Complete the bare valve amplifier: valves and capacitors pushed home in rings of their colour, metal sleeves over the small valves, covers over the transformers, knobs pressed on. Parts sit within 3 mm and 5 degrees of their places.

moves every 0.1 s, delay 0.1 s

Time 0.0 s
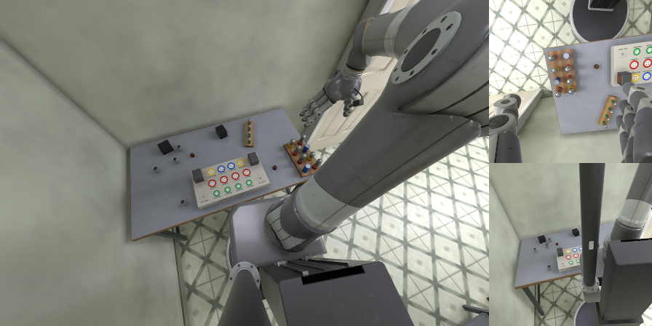C561 R584627376500600500401500486152t500408676i530590678m500590678r470590678e551526289

hold
Ri500503499r500503499
Ri500513494r500513494
Ri500520490r500520490
Ri500528482r500528482
Ri500522485r500522485
Ri500515489r500515489
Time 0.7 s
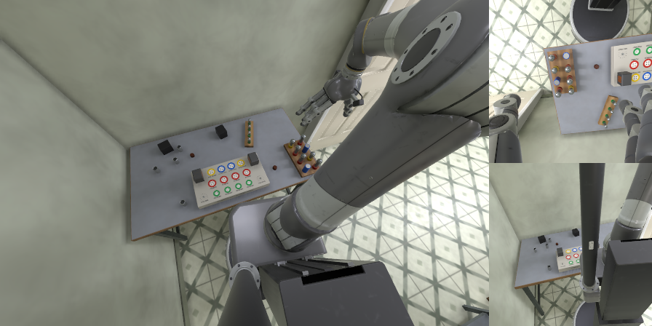C561 R584627376500600500401500486152t500407676i530613666m500590678r470613666e551526289

Ri500508494r500508494
hold
Rt500501500m500499500
R501507504500501500500t500509500m500491500
R502518510500504500500t500512500m500488500
R504530517500506501500t500511500m500489500
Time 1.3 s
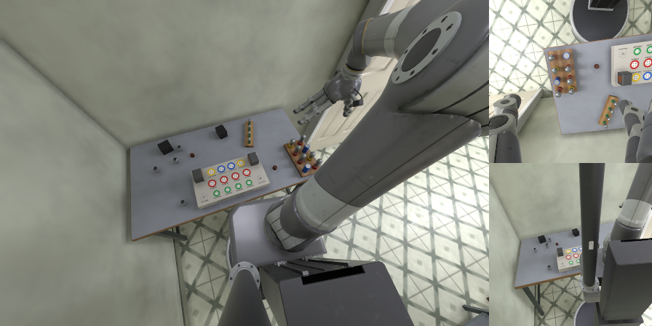C561 R584627377500600500401500486152t500408676i530624658m500589678r470624658e552526290

R505540522500507501500t500509499m500490499
R506545525500509501500t500508499m500489499
R506546525501509501500t500507500m500489500
R506546525501509500500t500507500m500488500
R506546525501509500500t500507500m500487500
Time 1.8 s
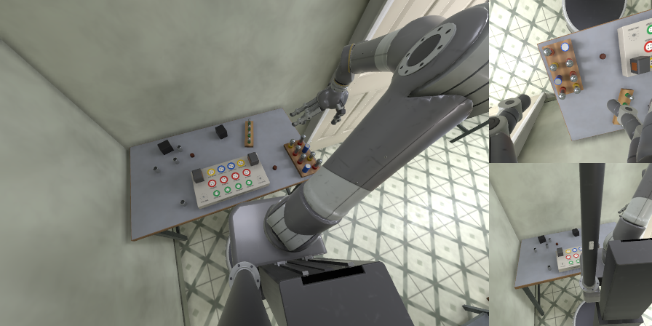C561 R587649389498600499400498501121t500425676i530623658m500569678r470623658e567535304

R505546526501509500500t500508500m500488500
R506546525501509500500t500508500m500488500
R506546525502509501500t500508500m500488500
R506546525502509501500t500509500m500488500
R505545524501508500500t500509500m500488500
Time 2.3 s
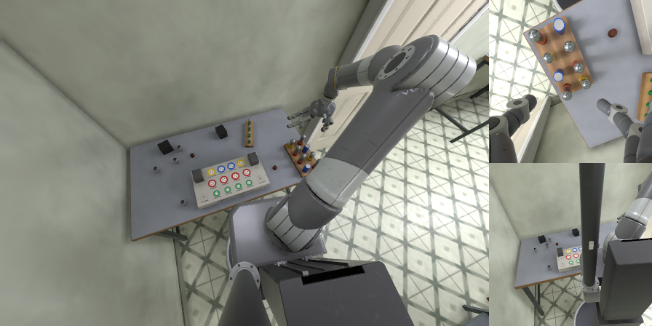C561 R590675403496600500402496519093t500434676i530623658m500551678r470623658e577551322

R505545523501508500500t500510500m500488500
R504540519502506500500t500510500m500495500e510531520
R503530512502504500500t500510500m500495500
R503517506t500511500
R501506502501501499500t500511500
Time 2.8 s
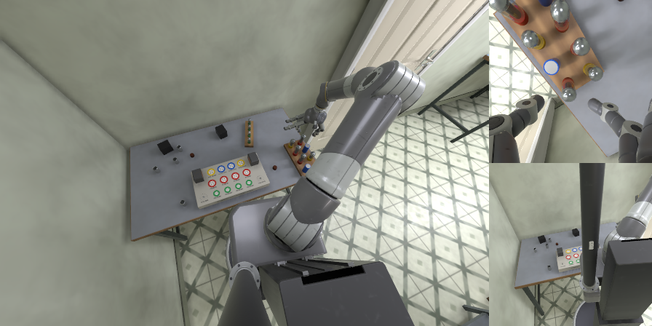C561 R592696413495600500405495531069t500446676i530623658m500538678r470623658e582568335

Rt500512500
Rt500503499i500501499m500493499r500501499
Rt500501500m500499500
R500502500t500506500m500495500
R499510500t500505500i500502498m500496500r500502498
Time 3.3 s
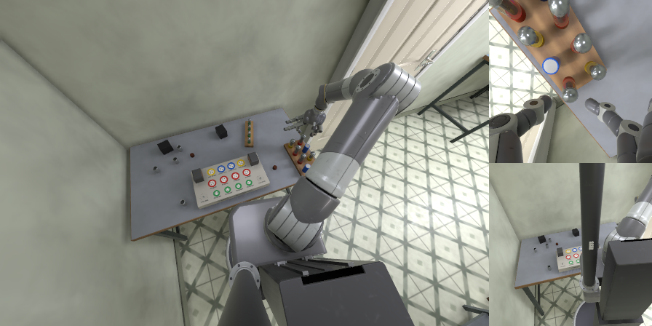C561 R593699414496600501406496533051t500458676i530623658m500533678r470623658e582569336

R499518500t500505500
R499522500t500506500m500495500
R500520500t500506500m500495500
R500514499
R500508499t500506500m500495500
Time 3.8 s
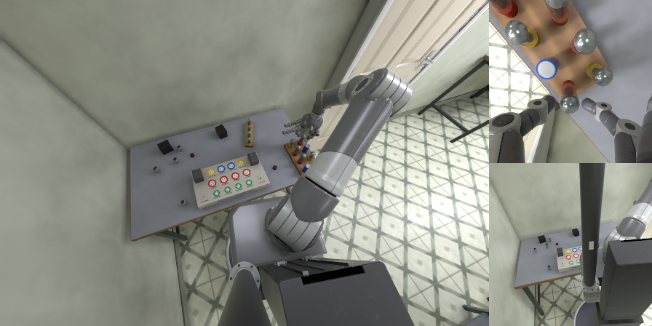C561 R593708414496600501406496533038t500465676i530622659m500527678r470622659e584574339

R500503500t500506500m500496500
Rt500506500m500495500
Rt500506500m500495500
Rt500503499i500501499m500494498r500501499
Rt500506497i500498502m500490496r500498502
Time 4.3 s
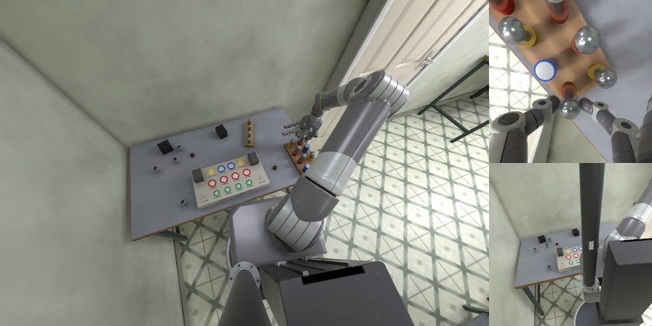C561 R593710414496600501406496532028t500472676i530622659m500523679r470622659e584575340

Rt500507497i500493505m500487495r500493505
Ri500491507m500489496r500491507
R500496500t500509498i500492506m500488496r500492506
R500486500i500496503r500496503
R499472499i500499501r500499501
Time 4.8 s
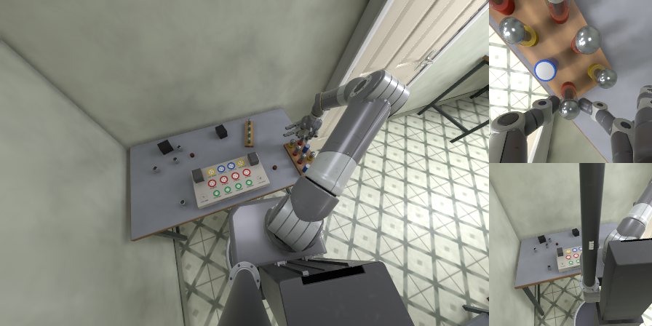C561 R593710414496600501406496533026t500472676i530612668m500522678r470612668e584575340

R497456498
R491446495
R479447489
R468455482i500499500r500499500
R458467477
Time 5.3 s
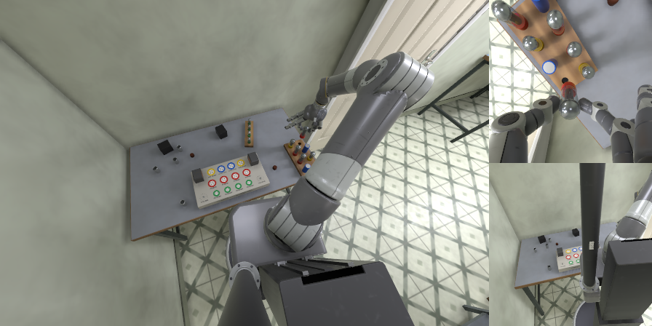C561 R588686411496600502406496532026t500472676i530609670m500522678r470609670e578559331

R451479473i500499501r500499501
R448489471i500495503r500495503
R447496471
R447501470i500497502r500497501e481483488
R447504470i500498501r500498501
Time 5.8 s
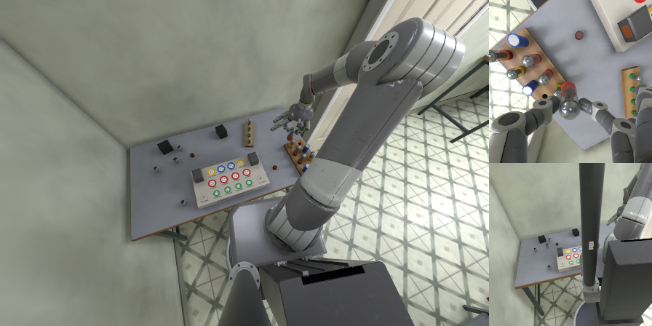C561 R562676397497600502406496533026t500472676i530604672m500522678r470604672e564542320

R447505470r500497501
R446504470i500499500r500495502
R447504471i500499500
R447504470i500498501r500496502
R447505470i500496502r500496502
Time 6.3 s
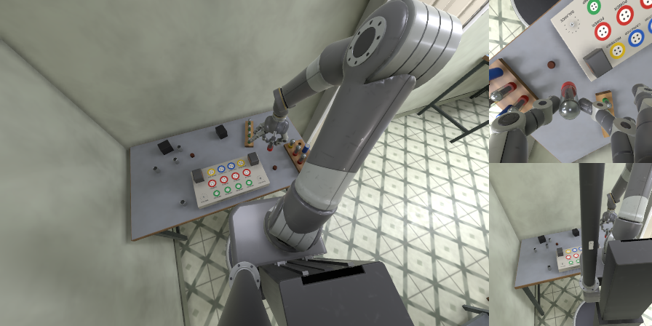C561 R535678382497600502406496533026t500472676i530602673m500522678r470599674e551535316

R447505470
R447504471
R448504471
R448506470i500498501
R448507470
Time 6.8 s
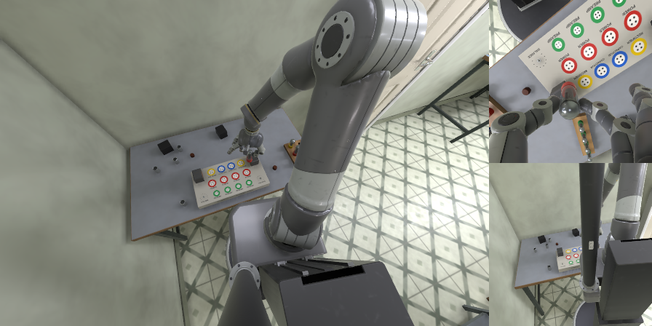C561 R502681364497600502406496533026t500472676i530599675m500522678r470595676e536532314

R448509471
R450513472
R454520475
R464524480
R481524489
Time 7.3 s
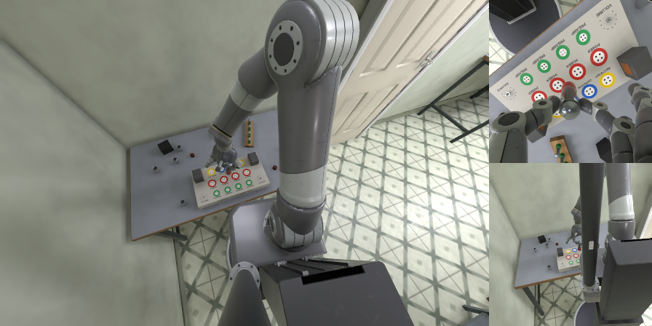C561 R474688349497600502406496533026t500472676i530597676m500522678r470595676e519535318

R494520496
R500510499
R501502500
hold
hold
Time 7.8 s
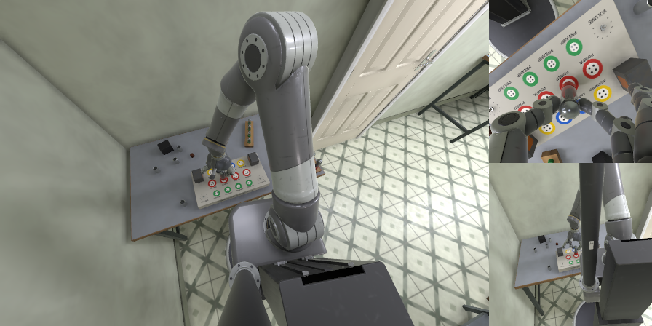C561 R468697346496600501406496533026t500472676i530597676m500522678r470595676e511540323

R500500501t500513496i500501499m500481493r500503498
R499500501t500523491i500503498m500467484r500506497
R499501500t500532485i500502498m500455474r500504498
R499503500i500499500m500455474r500501500
R500505500t500531486m500454474r500497501
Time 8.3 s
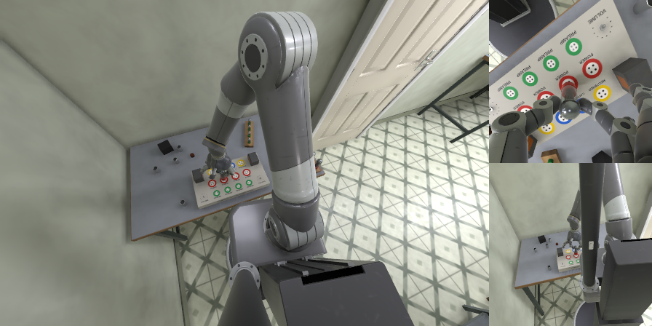C561 R468697346496600501406496533025t500473676i530598675m500521677r470598675e511540323

R500505500500499500500i500497501r500496502
R500505500
R500505500500500500500
R500506500
R500506500
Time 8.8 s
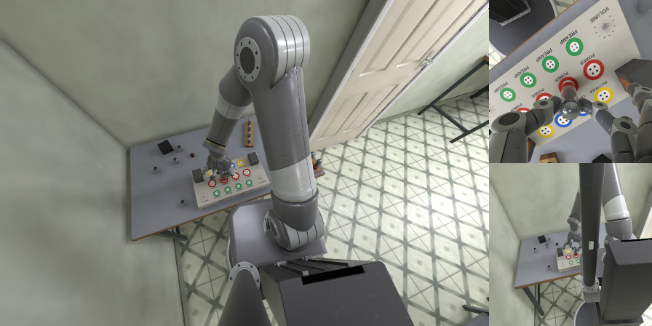C561 R468700346496600501405496532024t500474675i530595675m500522677r470595676e509542325

R500506500
R500507500
R500508500
R501509500
R501509500
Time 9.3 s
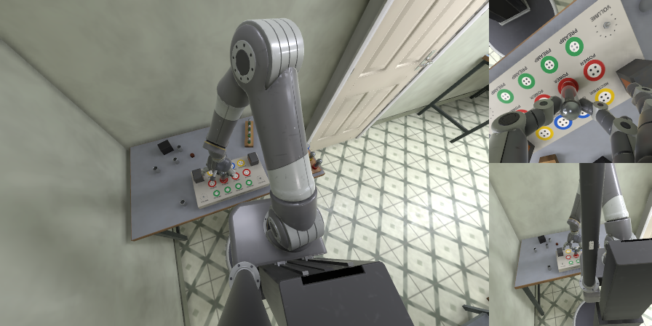C561 R468702346496600501405496532024t500475675i530595675m500522677r470595676e507543326

hold
hold
hold
R500504500t500523491i500499501m500464483
R500502500t500508498i500500501m500487496
